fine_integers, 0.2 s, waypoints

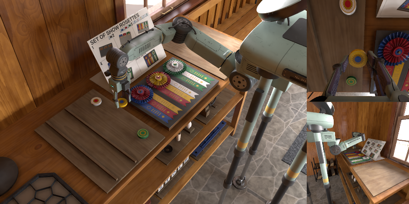R 615 399 98, 0 0 -100, 0 -100 0, 50. Base. Camera -144 1063 1132, 45 -53 -72, -76 -65 0
61512,39930,9779,-31369,-6,-17,4979,0,0,0

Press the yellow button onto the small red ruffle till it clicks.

61828,34940,9779,-31437,-77,-39,4026,-23,-78,-2
